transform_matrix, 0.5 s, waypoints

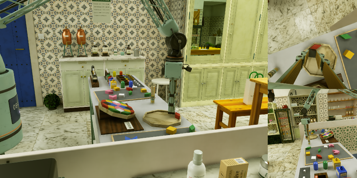R 902 -67 812, 0 0 -100, -47 -88 0, 34. Camera 449 -1046 1204, 23 93 -27, 97 -24 1
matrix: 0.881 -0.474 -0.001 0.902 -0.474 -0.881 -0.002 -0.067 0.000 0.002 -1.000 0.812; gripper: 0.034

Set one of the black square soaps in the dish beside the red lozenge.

matrix: 0.880 -0.474 0.002 0.902 -0.474 -0.880 -0.002 -0.067 0.003 0.001 -1.000 0.795; gripper: 0.000
